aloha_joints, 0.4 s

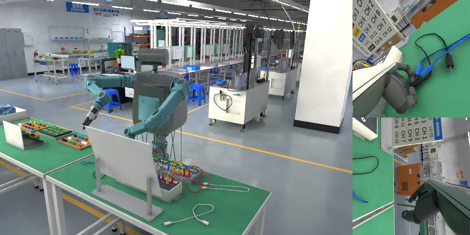R joints 99 32 -105 105 40 -74 45, 563 -157 262, 28 -50 -82, 87 50 0, 14, tips 15 26 124, 15 67 125, 6 44 74. L joints 68 7 -115 84 33 -85 133, 431 55 -4, 0 0 -100, -83 -55 0, 0, tips 16 -36 104, 26 -55 107, 7 -44 71. Torso joints 380. Base. Camera 1637 1279 832, -79 -54 -28, -57 82 1
[1.183, 0.118, -2.011, 1.471, 0.577, -1.490, 2.317, 0.00, 0.016, -0.036, 0.104, 0.026, -0.055, 0.107, 0.007, -0.044, 0.071, 1.725, 0.550, -1.831, 1.838, 0.698, -1.300, 0.778, 0.15, 0.015, 0.026, 0.124, 0.015, 0.067, 0.125, 0.006, 0.044, 0.074, 0.380, 0.000, 0.000, 0.000]

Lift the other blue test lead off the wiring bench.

[1.210, 0.137, -1.991, 1.529, 0.592, -1.528, 2.312, 0.00, 0.019, -0.042, 0.102, 0.021, -0.049, 0.104, 0.007, -0.044, 0.067, 1.725, 0.550, -1.831, 1.838, 0.698, -1.300, 0.778, 0.15, 0.015, 0.026, 0.124, 0.015, 0.068, 0.125, 0.006, 0.044, 0.075, 0.380, 0.000, 0.000, 0.000]
